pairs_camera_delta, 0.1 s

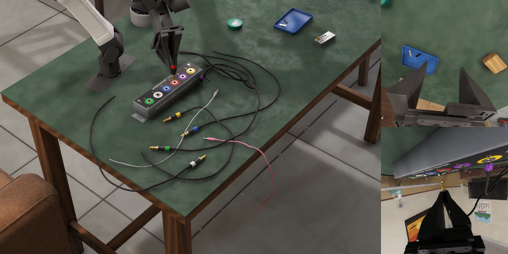R -53 -168 1837, 29 89 -34, 94 -20 30, 12. L 331 -504 2158, 0 77 64, 45 -57 69, 75. Camera 1229, -3 -73 -69

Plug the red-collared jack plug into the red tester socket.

R: position x=+0 y=+0 z=+0 grip=-5
